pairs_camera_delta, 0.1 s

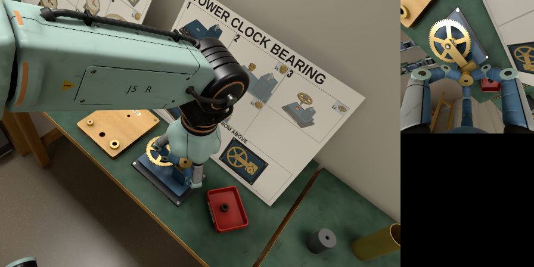R -29 65 593, -18 56 81, 95 32 -1, 20, tips 0 -20 131, 15 7 132, -15 8 132. Base. Camera 612, 19 -55 -81

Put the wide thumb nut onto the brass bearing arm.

position x=-2 y=+1 z=-1 rotation rx=-5.1 ry=+16.3 rz=+24.1 grip=-15 thumb thumb_x=+0 thumb_y=+9 thumb_z=-5 index index_x=-12 index_y=-7 index_z=-8 middle middle_x=+11 middle_y=-10 middle_z=-9 | base forward=+0 left=+0 turn_left=+0.0
